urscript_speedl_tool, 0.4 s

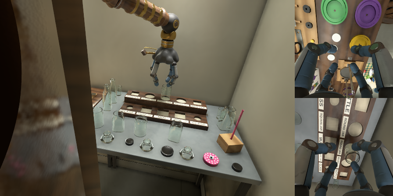R 103 316 803, 0 100 1, 71 0 70, 66, tips 0 -42 179, 42 0 179, 0 43 179, -42 1 179. L -497 326 710, 0 100 0, 65 0 -76, 59, tips 0 39 179, 40 0 179, 0 -39 179, -39 0 179. Base. Camera 493, 3 47 88, 100 -7 0

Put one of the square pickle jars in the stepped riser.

speedl(in_tool([0.002, -0.240, 0.036, 0.00, 0.00, 0.00]), a=5) # right
rq_move(169) # right
set_thumb([0.000, 0.000, 0.000]) # right
set_index([0.000, 0.000, 0.000]) # right
set_middle([0.000, 0.000, 0.000]) # right
set_ring([0.000, 0.000, 0.000]) # right
speedl(in_tool([0.000, 0.000, 0.000, 0.00, 0.00, 0.00]), a=5) # left
rq_move(178) # left
set_thumb([0.000, 0.000, 0.000]) # left
set_index([0.000, 0.000, 0.000]) # left
set_middle([0.000, 0.000, 0.000]) # left
set_ring([0.000, 0.000, 0.000]) # left
set_base([0.000, 0.000, 0.000])
